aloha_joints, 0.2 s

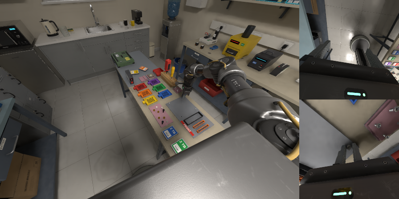R joints 81 43 -125 51 -52 18 -133, 560 -545 25, 0 0 -100, 86 -50 0, 20. L joints -30 139 34 103 -72 38 136, 477 416 438, 0 0 -100, 0 -100 0, 110. Torso joints 871. Base. Camera 121 -30 702, 59 -25 -77, -39 -92 0
[-0.517, 2.430, 0.590, 1.791, -1.264, 0.672, 2.372, 1.00, 1.411, 0.758, -2.173, 0.898, -0.916, 0.318, -2.329, 0.18, 0.871, 0.000, 0.000, 0.000]

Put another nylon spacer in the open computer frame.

[-0.517, 2.429, 0.590, 1.792, -1.264, 0.671, 2.373, 1.00, 1.433, 0.770, -2.171, 0.927, -0.931, 0.307, -2.324, 0.23, 0.871, 0.000, 0.000, 0.000]
